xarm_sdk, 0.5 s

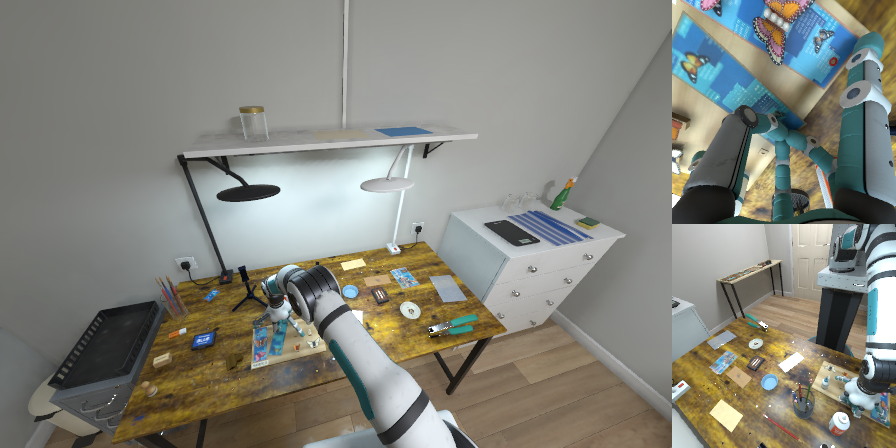R 643 302 20, 0 0 -100, 94 -35 0, 1, tips 0 -7 132, 105 -34 137, 7 7 133, -7 7 133, -106 -34 135. Base. Camera 31 173 943, 82 -15 -56, -18 -98 0
arm.set_servo_cartesian([642.8, 301.9, 20.2, -179.9, 0.0, 69.8])
arm.set_gripper_position(8)
arm.move_thumb(0.0, -7.3, 132.2)
arm.move_index(104.5, -33.5, 136.5)
arm.move_middle(6.6, 6.8, 133.1)
arm.move_ring(-6.8, 6.5, 133.0)
arm.move_little(-106.3, -34.0, 134.9)
base.move(0.0, 0.0, 0.0)

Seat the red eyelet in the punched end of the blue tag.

arm.set_servo_cartesian([643.5, 302.0, 18.8, -180.0, 0.0, 69.8])
arm.set_gripper_position(0)
arm.move_thumb(0.0, -7.0, 131.9)
arm.move_index(108.6, -34.9, 132.2)
arm.move_middle(4.4, 5.7, 131.6)
arm.move_ring(-4.6, 6.3, 131.9)
arm.move_little(-105.9, -33.9, 135.2)
base.move(0.0, 0.1, 0.0)
